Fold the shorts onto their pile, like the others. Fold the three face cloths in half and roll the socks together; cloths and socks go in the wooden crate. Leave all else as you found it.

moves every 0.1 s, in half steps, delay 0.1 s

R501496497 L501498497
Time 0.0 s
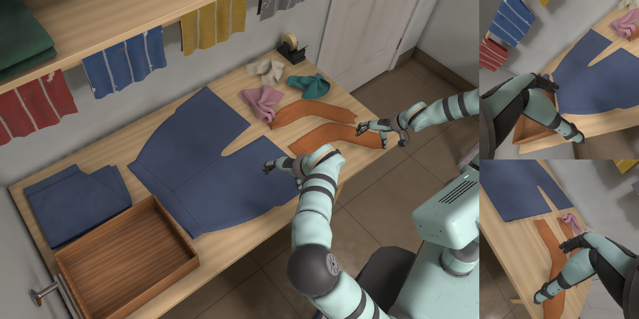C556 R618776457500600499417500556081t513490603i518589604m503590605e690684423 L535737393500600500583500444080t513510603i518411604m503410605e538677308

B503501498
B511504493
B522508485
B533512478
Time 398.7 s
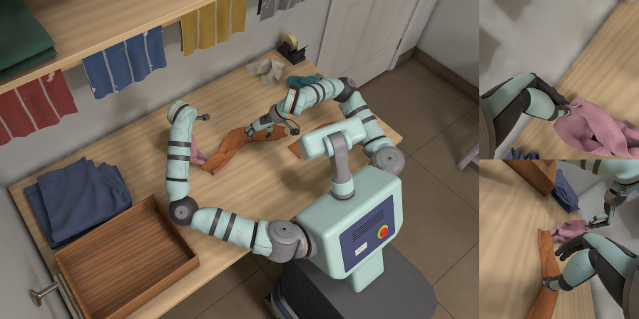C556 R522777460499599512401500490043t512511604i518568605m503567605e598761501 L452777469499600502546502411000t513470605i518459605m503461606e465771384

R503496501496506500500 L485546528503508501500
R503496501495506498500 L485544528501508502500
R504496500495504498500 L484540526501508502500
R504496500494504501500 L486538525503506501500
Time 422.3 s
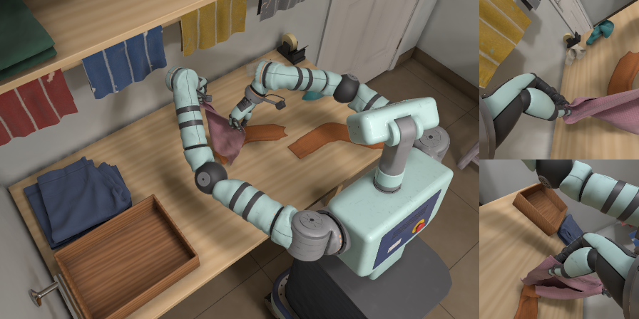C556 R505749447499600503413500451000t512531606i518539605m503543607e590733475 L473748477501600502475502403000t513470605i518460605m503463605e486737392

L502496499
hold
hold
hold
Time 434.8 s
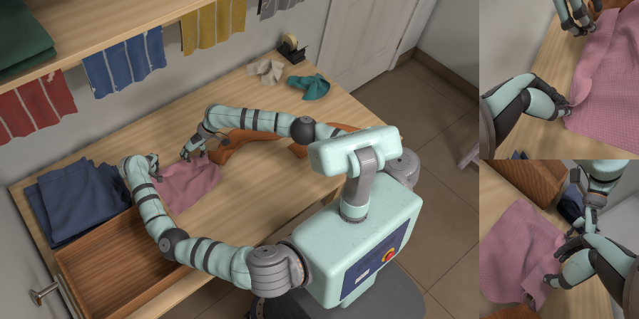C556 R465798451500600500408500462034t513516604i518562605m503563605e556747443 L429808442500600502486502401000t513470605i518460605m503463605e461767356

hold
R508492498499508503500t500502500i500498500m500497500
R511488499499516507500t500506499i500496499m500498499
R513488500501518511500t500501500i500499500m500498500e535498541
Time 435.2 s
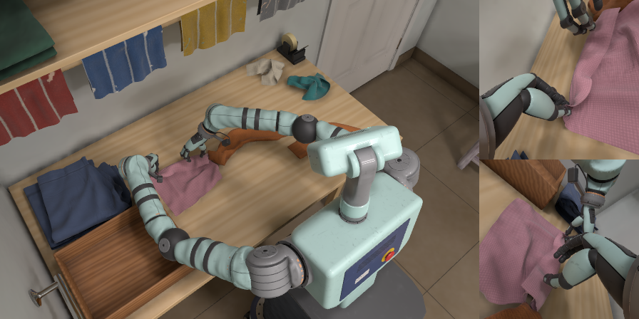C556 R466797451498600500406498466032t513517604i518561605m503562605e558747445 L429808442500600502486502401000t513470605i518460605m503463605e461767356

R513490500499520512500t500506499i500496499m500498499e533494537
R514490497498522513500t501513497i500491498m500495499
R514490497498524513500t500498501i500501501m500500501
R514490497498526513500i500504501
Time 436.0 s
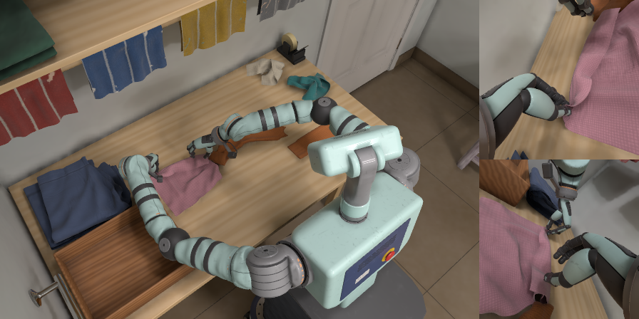C556 R470794451479598503402479503030t513518605i518560605m503560605e573743461 L429808442500600502486502401000t513470605i518460605m503463605e461767356

R515498494498532517500
R515498494502534517500
R514500493507534517500
R515504490508532516500
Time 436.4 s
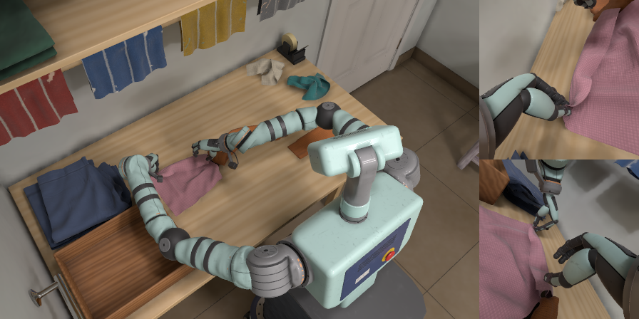C556 R472795450469594510409467526030t513518605i518560605m503561605e578751462 L429808442500600502486502401000t513470605i518460605m503463605e461767356

R516506492508532516500
R515508490508534516500
R515510490509534518500e493552470
R513514491510532515500
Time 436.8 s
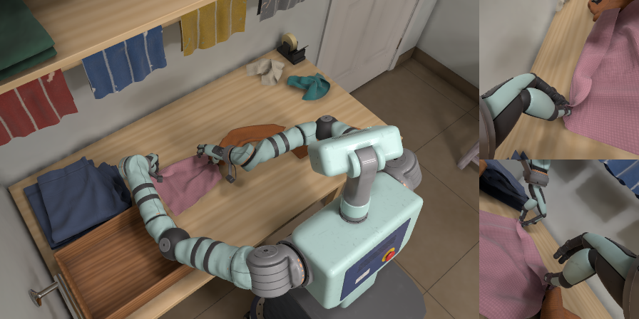C556 R475796448462589525423455545030t513518605i518560605m503561605e579763458 L429808442500600502486502401000t513470605i518460605m503463605e461767356

R510514493509530513500
R508514494506524512500
R504518495506518511500
R502524499503512505500
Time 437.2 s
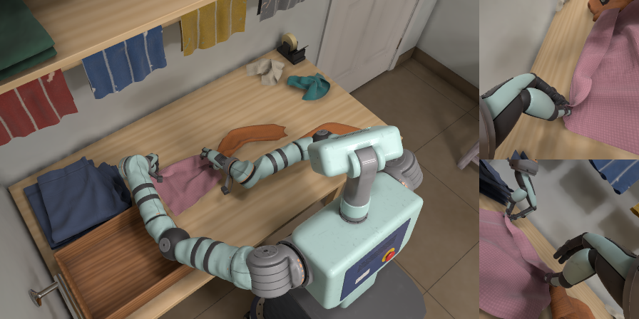C556 R476800447460583538439445557030t513518605i518560605m503561605e577773451 L429808442500600502486502401000t513470605i518460605m503463605e461767356

R501526502
R499522503
R498512505e494494501
R494506510
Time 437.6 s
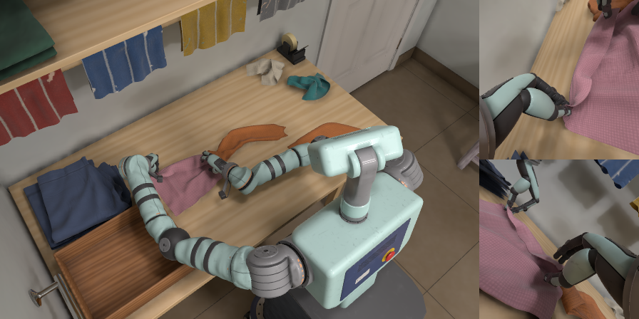C556 R476806448460582540442443558030t513518605i518560605m503561605e576777447 L429808442500600502486502401000t513470605i518460605m503463605e461767356

R492502515
R496498509
hold
hold
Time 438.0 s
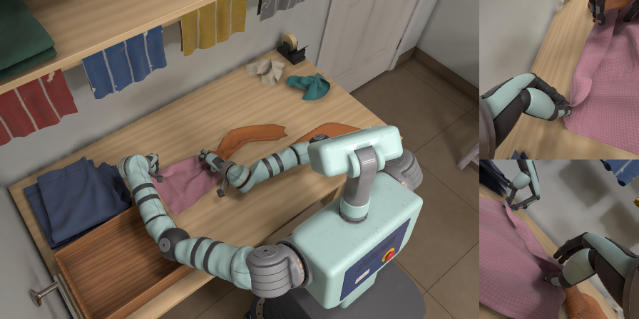C556 R474807450460582540442443558030t513518605i518560605m503561605e575775448 L429808442500600502486502401000t513470605i518460605m503463605e461767356

hold
hold
R500498500
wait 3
R501496502501500502500t500506500i500495500m500495500
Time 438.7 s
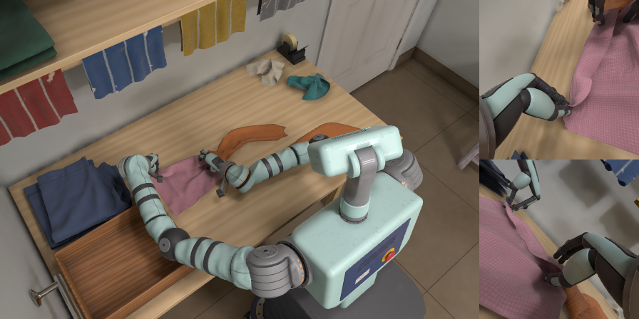C556 R474807450460582540442443558030t513518605i518560605m503561605e575775447 L429808442500600502486502401000t513470605i518460605m503463605e461767356

R499496503
R499496503i500495500m500495500
R499496503501498502500t500505500i500495500m500495500
Rt500504500i500495500m500495500
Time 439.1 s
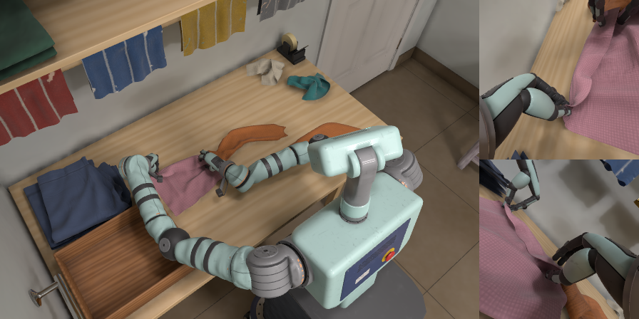C556 R473807451459582540442443558019t513524605i518555605m503555605e574775447 L429808442500600502486502401000t513470605i518460605m503463605e461767356

Rt500505500i500495500m500495500
Rt500505500i500495500m500495500
Rt500505500i500495500m500495500
Rt500505500i500495500m500494500
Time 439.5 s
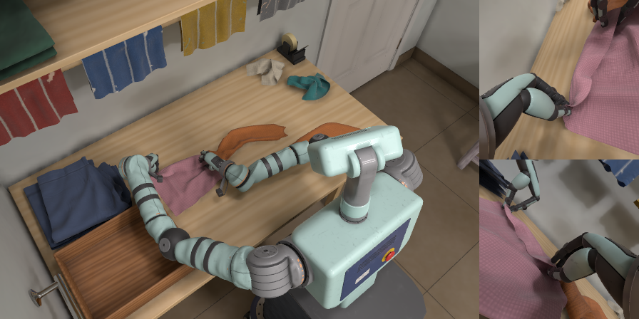C556 R473807451459582540442442557007t513529605i518549605m503549606e574775448 L429808442500600502486502401000t513470605i518460605m503463605e461767356

Rt500505500i500494500m500494500
Rt500505500i500494500m500494500
Rt500506500i500493499m500493500
Rt500508499i500493498m500493499
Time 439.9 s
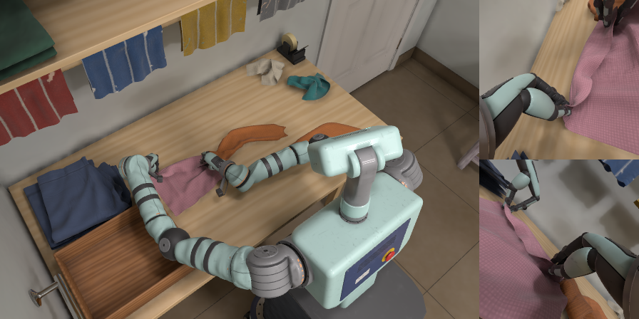C556 R473807451459582540442442557000t513532606i518545606m503544607e574775448 L429808442500600502486502401000t513470605i518460605m503463605e461767356

Rt501513496i499492497m501494497
Rt502527489i497484493m502489494
Rt504538480i496476487m502485491
Rt504540478i496475486m501484490
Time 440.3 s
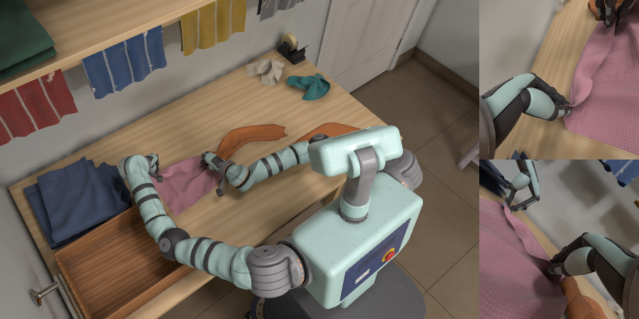C556 R473807451459582540442442557000t514532606i519542605m505544608e574775448 L429808442500600502486502401000t513470605i518460605m503463605e461767356

hold
hold
hold
R503490501 L504484495500496500500
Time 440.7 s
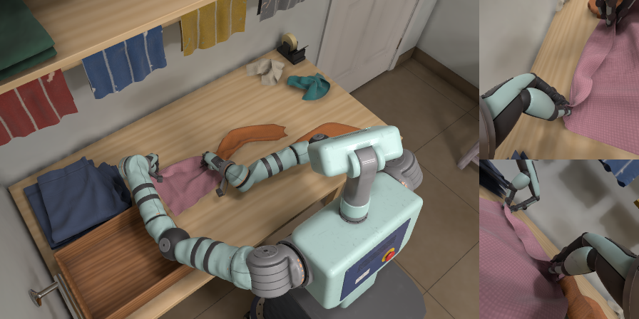C556 R473807451459582540442442557000t513533606i518542605m503540605e574775448 L429808442500600502486502401000t513470605i518460605m503463605e461767356

R502482504 L505470493499494503500
R504478503 L507466492499494503500
R504478503 L508464489501494502500
R504480503499502498500 L510464486501492502500
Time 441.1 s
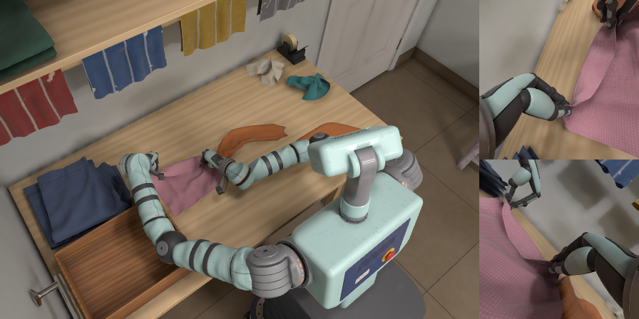C556 R473804452459582540442442557000t513533606i518542605m503540605e575774448 L430803441499600502491501400000t513470605i518460605m503463605e460767353

R504478503 L511464483499492503500
R505478502e497488506 L513468482499492503500
R505480502 L514470479501490502500
R504482500 L517474476501488502500
